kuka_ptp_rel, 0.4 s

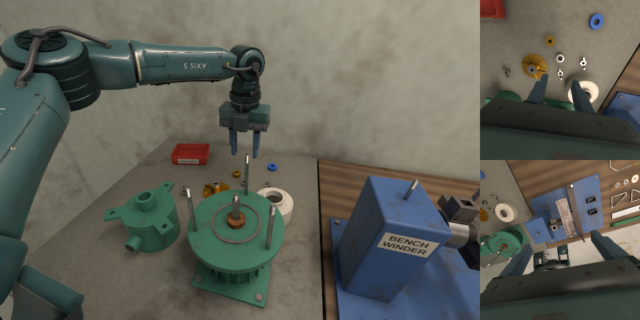R joints 152 29 -123 76 -41 107 -142, 423 -201 381, 0 0 -100, 0 -100 0, 110. L joints 115 31 -113 78 -68 85 -132, 542 185 133, 1 0 -100, 10 -99 0, 44. Torso joints 292. Base. Head 21 34. Camera 112 32 418, 77 30 -57, 36 -93 0

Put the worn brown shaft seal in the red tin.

R: PTP_REL {A1 0.01, A2 -0.05, A3 0.02, A4 -0.16, A5 0.02, A6 0.11, A7 -0.06}
L: PTP_REL {A1 9.46, A2 2.72, A3 3.33, A4 9.00, A5 5.61, A6 6.74, A7 7.14}
